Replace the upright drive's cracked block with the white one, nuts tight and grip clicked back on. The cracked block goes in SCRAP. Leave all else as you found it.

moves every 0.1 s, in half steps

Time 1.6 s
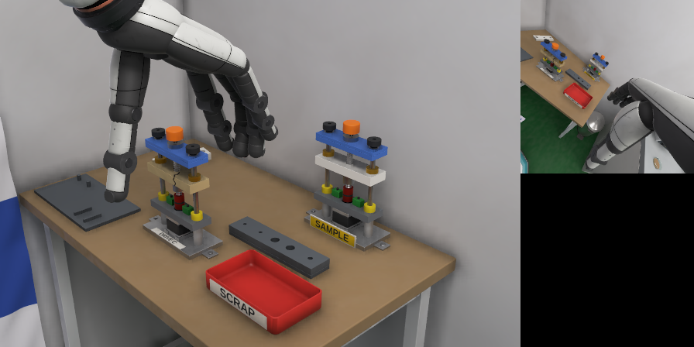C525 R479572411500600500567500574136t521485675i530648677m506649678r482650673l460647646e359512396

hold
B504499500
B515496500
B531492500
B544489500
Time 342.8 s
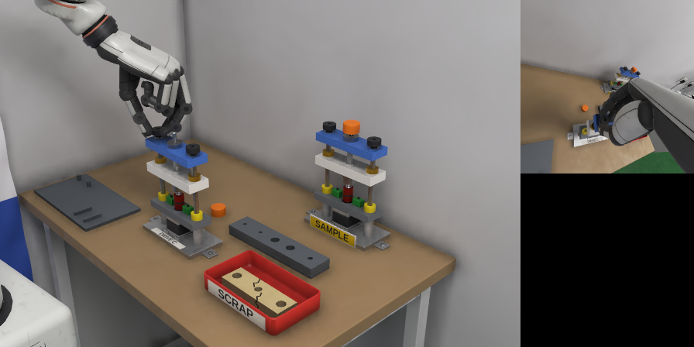C525 R453609536500600501600500504013t521550676i534586677m508583677r486561580l469559572e403498436

R502496505498600499500
R502496505498606499500
R503496504498608499500
R504496505497608501500
R505498503499610502500i497488496
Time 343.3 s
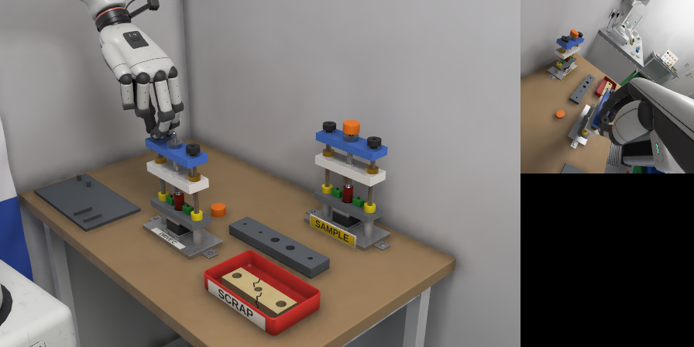C525 R453609537500600500558500418013t521550676i534586677m508584677r486561580l469559572e408509464

R506496501499610502500
R506496501499610502500
R505498498500610500500
R505496498500608500500
R506496497502608501500
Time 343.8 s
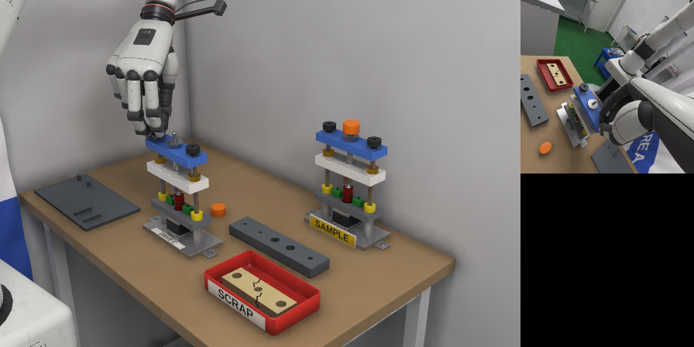C525 R454610538501600499460500408013t521550676i534586678m508584677r486561580l469559572e422522477

R505496496502606501500
R505496496502598501500
R503496495503578502500t502510497i499493498m500495498
R503496495503546502500t499500500i500499500m500500501
R502496497503520502500t500499500i500501500m500501500
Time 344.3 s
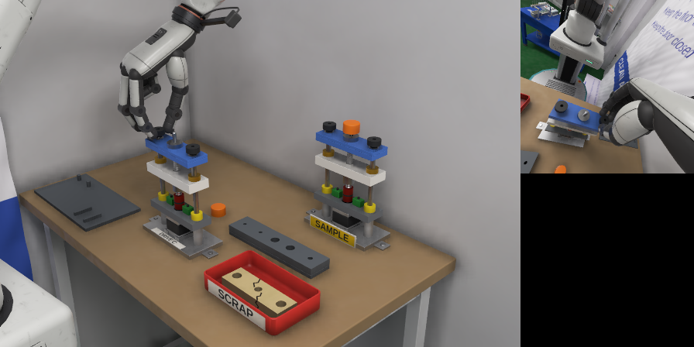C525 R454609537500600499411500454016t521549676i534587678m508584678r486561580l469559572e430521472

Rt500499500i500502500m500502500
Rt501499499i500502499m500502499
Rt501498500i500503500m500503500
Rt501497500i499504500m500503500
R499498497500488500500t500497500i499503500m500503500
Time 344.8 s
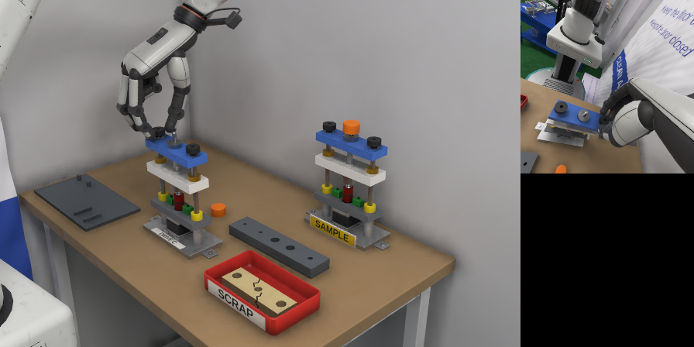C525 R454609537500600500411500454023t522546676i534592678m508589678r486561580l469559572e431520471

R499498497500464500500t500497500i499500500r500499502l500499502
R498498499500438500500i500498500r500500504l501497504
R498498499500416500500t500498500m501501500r500499506l501497507
R496498500498404499500i500499500r500499503
R496494500498398499500r500499503l500500505
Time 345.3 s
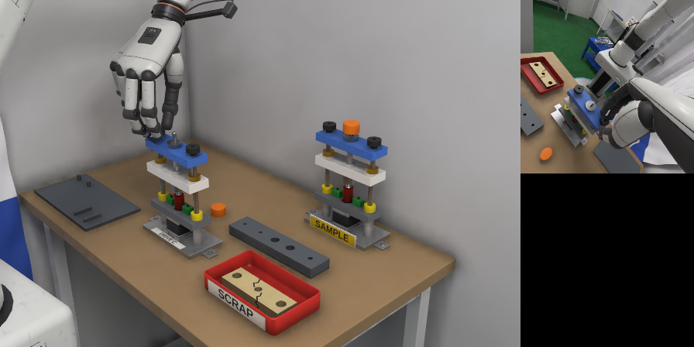C525 R454609538499600501461501408026t521543676i533590678m509590677r486559585l469556579e425523476

R496492500498394499500r500500503l500501504
R497490498499390497500t500499500r500500503l501500502
R497490496499388497500r500500503l501500502
R497492496499390497500r500500503
R496496495499390497500t500500501l500500502
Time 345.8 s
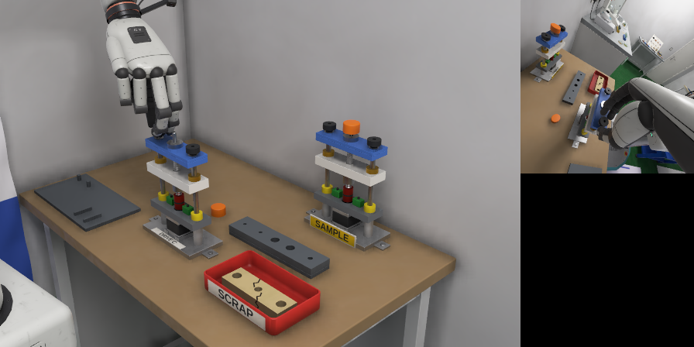C525 R453608538499600500559501419027t521542676i533590678m509591677r486559590l470556583e411512468

R496496495499392497500r500499502
R496498495501394498500i500501500r500499502
R498500495501394498500
R497504494503396499500r500499502
R497504494503402499500
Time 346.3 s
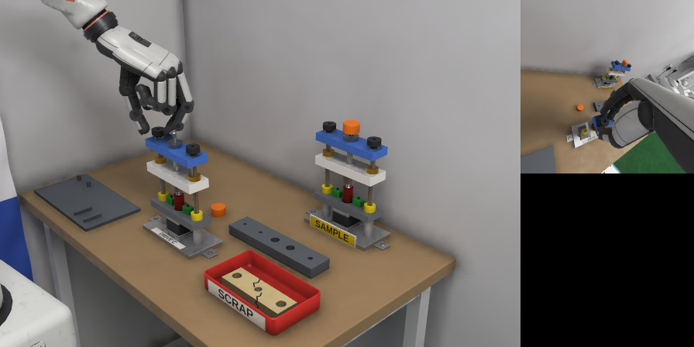C525 R453609537500600499600500504028t521542677i533591678m509591677r486558593l469556584e404500443

R498504495503404499500r500499501
R500500496504416500500
R501498494503428502500
R501496494502436501500
R502496497503446499500
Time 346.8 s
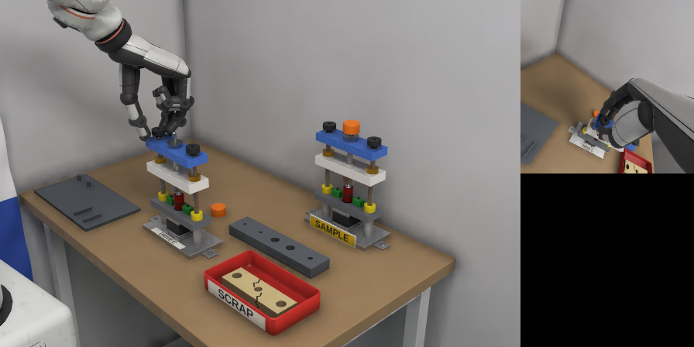C525 R453610536500600498573501569028t521542677i533591678m509591677r486557594l469556584e402497426

R501496498504456500500
R502496497503462502500
R502498497502466501500
R504498497502468501500
R504498497502472501500
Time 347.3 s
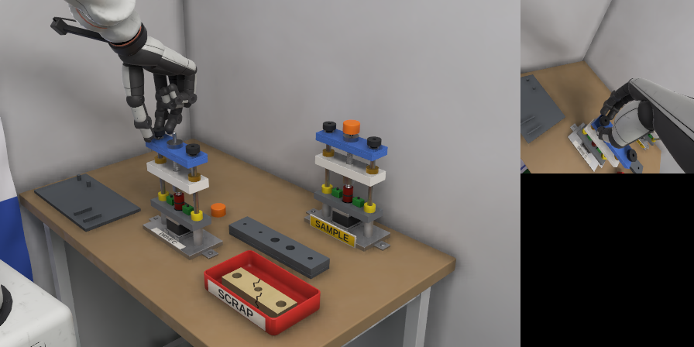C525 R453609536501600499546501589028t521542677i533591678m509591677r486557594l469556584e401497423

R503498499502472501500
R501498498502470501500
R502500497502468501500
R502500497501464503500
R501498498499460502500
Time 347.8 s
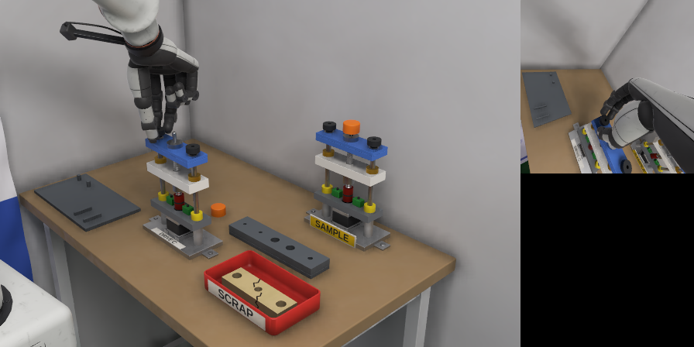C525 R453610536500600500520500598028t521542677i533591678m509591677r486557594l469556584e403497425

R503498499500456500500
R503500499502448501500
R503498499501440503500
R503498499501428503500
R503500499499420502500
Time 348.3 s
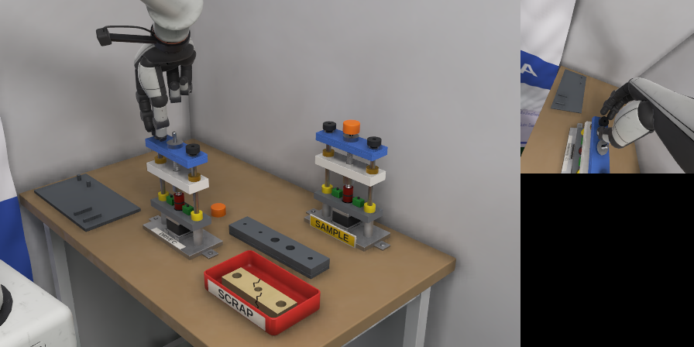C525 R454609536501600501461500592028t521542677i533591678m509591677r486557594l469556584e412499434

R504502497499408502500
R504502497498398503500
R503502499496394503500
R503502499496394503500t500502500
R501502498496416503500t500506500i500496501m500496501
